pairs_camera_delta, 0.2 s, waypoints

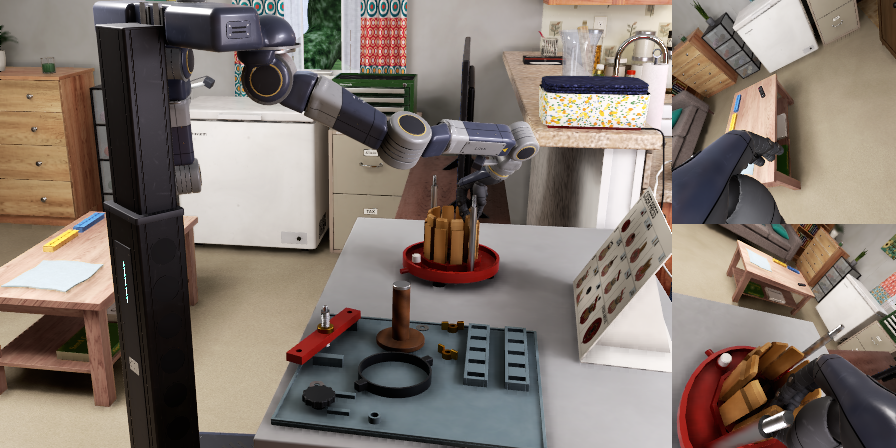R 324 -16 1798, -1 94 34, -61 -27 74, 3, tips 15 37 124, 23 54 125, 7 55 125, -10 43 56, -22 42 51. L -440 -238 2169, 6 97 25, 20 23 -95, 96, tips 15 12 123, 21 -106 124, 4 -106 125, -13 -107 122, -28 -104 102. Base. Camera 715, -1 -95 -32

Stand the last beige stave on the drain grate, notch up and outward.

R: position x=-1 y=+3 z=+1 grip=-3 thumb thumb_x=+2 thumb_y=+16 thumb_z=-6 index index_x=-2 index_y=-9 index_z=-4 middle middle_x=-1 middle_y=-7 middle_z=-4 ring ring_x=+0 ring_y=+0 ring_z=+0 little little_x=+0 little_y=+0 little_z=+0 | L: position x=+0 y=+0 z=+0 | base forward=+0 left=+0 turn_left=+0.0
